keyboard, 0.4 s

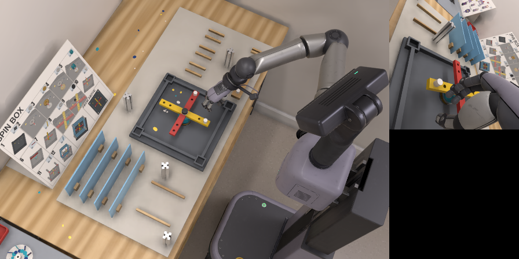R 161 1479 764, -2 100 2, -90 -1 -43, 26, tips 13 20 105, 20 59 106, 5 59 105, -8 34 54. Base. Camera 1608, 6 91 41, 100 -6 0

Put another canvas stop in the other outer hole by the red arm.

> d49 f7 w72 q12
